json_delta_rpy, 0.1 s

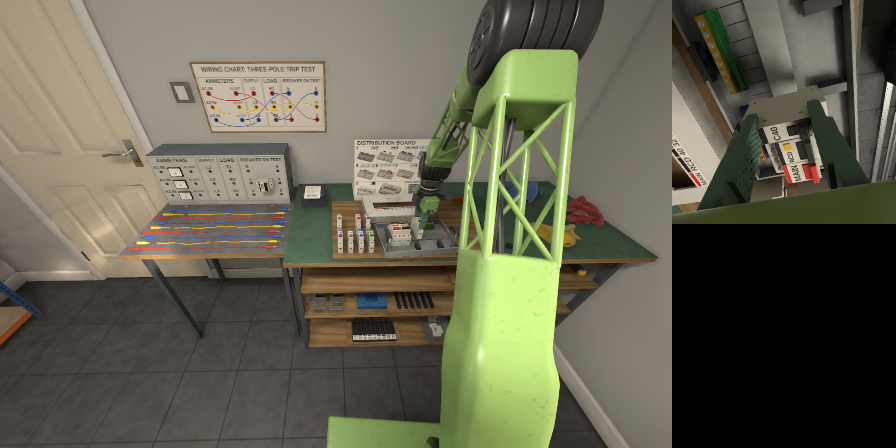R 798 -84 101, 0 0 -100, -99 -16 0, 44. Base. Head 3 38. Camera 26 199 694, 78 4 -62, 6 -100 0

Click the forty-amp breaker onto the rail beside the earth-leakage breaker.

{"arm": {"position": {"x": -0.1, "y": -0.2, "z": -1.0}, "grip": 0.28}}
